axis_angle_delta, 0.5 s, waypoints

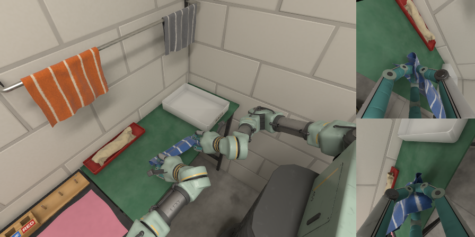R 535 -104 946, 79 -17 -59, -58 14 -80, 0, tips 0 -6 147, 6 1 146, -9 7 149. L 577 83 956, 79 -15 -59, 58 -12 81, 3, tips 0 9 147, 8 -6 146, -7 -7 148. Base. Camera 255 346 1625, 45 -53 -72, -78 -62 -3

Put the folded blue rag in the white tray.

right position: -1.4 1.3 2.3; rotation: 0.07 0.25 -0.97 11.0; gripper: 5.0; thumb: 0.0 3.3 -2.6; index: -3.7 -1.9 -3.8; middle: 4.2 -2.5 -4.2
left position: 1.9 0.0 2.3; rotation: 0.10 0.31 -0.95 9.6; gripper: 4.5; thumb: 0.0 -3.3 -2.5; index: -3.5 2.2 -3.5; middle: 3.9 2.5 -4.1
base: 0.0 0.0 0.0
